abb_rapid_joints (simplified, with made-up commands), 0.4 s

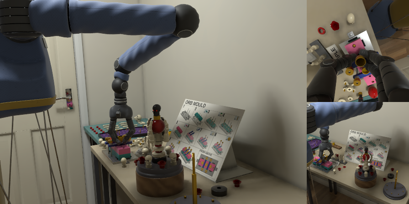R joints 89 15 -117 125 -66 -15 46, 471 26 95, -2 2 -100, -87 49 3, 3, tips 0 -13 175, 15 13 177, -15 13 177. Torso joints 838. Base. Camera 53 -1442 505, 37 92 -15, 92 -38 -5
MoveAbsJ [89.1,14.8,-116.9,125.0,-66.2,-15.2,46.2], v10, fine, tool0;
g_MoveTo 3.5;
Set_thumb [0.0,-13.3,174.7];
Set_index [15.2,12.8,176.8];
Set_middle [-15.2,12.6,176.7];
Set_torso [837.7];
Set_base [0.0,0.0,0.0];

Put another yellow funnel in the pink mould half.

MoveAbsJ [88.8,15.1,-116.9,124.9,-65.7,-15.6,45.7], v10, fine, tool0;
g_MoveTo 0.1;
Set_thumb [0.0,-10.3,173.7];
Set_index [15.2,9.8,175.9];
Set_middle [-15.2,9.5,176.0];
